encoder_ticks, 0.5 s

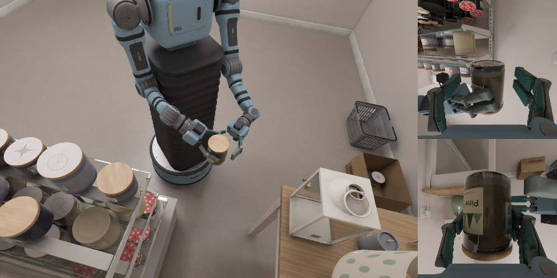R joints 4 -2 103 38 -54 -42, 499 -82 932, 75 51 -41, -56 83 0, 77. L joints 24 -6 46 89 -65 -110, 478 -53 893, 35 -93 -6, 94 35 0, 102. Torso joints 403. Camera 828 -395 1636, -46 35 -82, 53 85 7
2094,2020,3225,2480,1438,1566,77,2318,1980,2573,3065,1305,791,102,403

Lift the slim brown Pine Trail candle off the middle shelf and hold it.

2093,2021,3229,2481,1436,1567,67,2420,1930,2371,3094,1355,680,102,403
